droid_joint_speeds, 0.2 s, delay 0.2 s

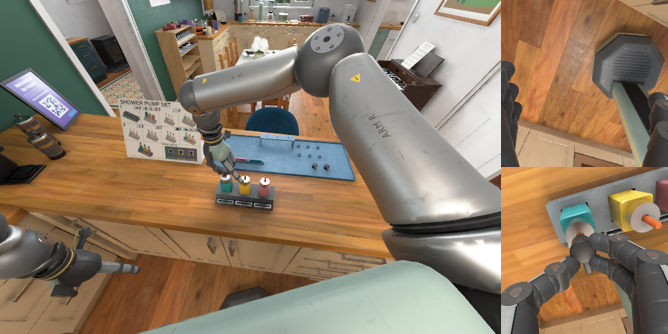R joints 113 -1 -121 78 -69 31 -73, 552 -1 1104, -7 -7 -100, -50 -86 9, 8, tips 0 -13 144, 23 13 146, 0 12 145, -23 84 143. L joints 125 85 -134 143 -82 -6 -123, 298 362 1039, 0 0 -100, 0 -100 0, 126, tips 0 76 145, 23 -74 147, 0 -74 147, -23 -74 147. Torso joints 865. Base. Camera 130 -14 1590, 65 -15 -75, -22 -98 0

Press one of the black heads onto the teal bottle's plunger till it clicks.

[-0.02, -0.01, -0.02, -0.03, 0.00, 0.02, -0.02, 1.00, 0.000, 0.000, 0.000, 0.000, 0.000, 0.000, 0.000, 0.000, 0.000, 0.000, 0.000, 0.000, 0.00, 0.00, 0.00, 0.00, 0.00, 0.00, 0.00, 0.00, 0.000, 0.000, 0.000, 0.000, 0.000, 0.000, 0.000, 0.000, 0.000, 0.000, 0.000, 0.000, 0.000, 0.000, 0.000, 0.00]
